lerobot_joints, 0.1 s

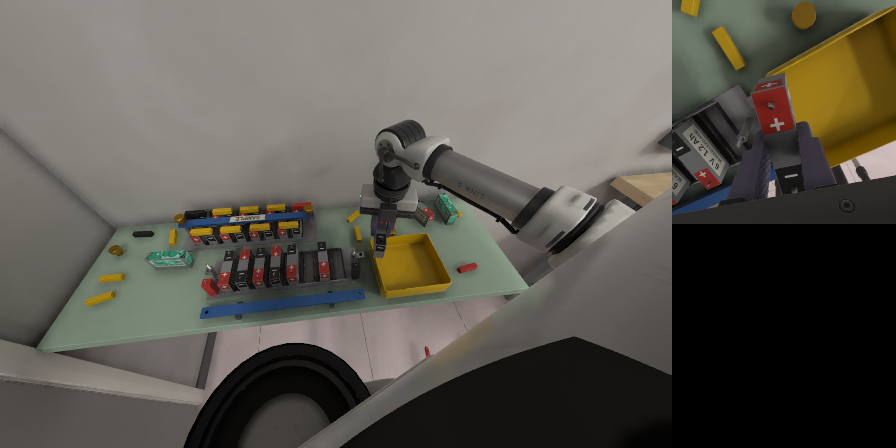R joints 113 108 -80 123 -70 89 46, 495 -294 129, -1 0 -100, -58 -81 1, 24. Torso joints 605. Base. Head -28 48. Camera 239 -37 544, 59 -31 -75, -47 -88 0
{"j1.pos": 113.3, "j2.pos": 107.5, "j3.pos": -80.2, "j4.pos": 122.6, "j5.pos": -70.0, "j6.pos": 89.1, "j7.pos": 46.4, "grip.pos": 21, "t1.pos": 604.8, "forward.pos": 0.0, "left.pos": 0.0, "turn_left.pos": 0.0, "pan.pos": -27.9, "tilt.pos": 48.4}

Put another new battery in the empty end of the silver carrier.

{"j1.pos": 108.7, "j2.pos": 108.1, "j3.pos": -78.5, "j4.pos": 127.3, "j5.pos": -68.5, "j6.pos": 88.2, "j7.pos": 47.5, "grip.pos": 1, "t1.pos": 604.9, "forward.pos": -0.1, "left.pos": 0.3, "turn_left.pos": 0.0, "pan.pos": -27.9, "tilt.pos": 48.4}
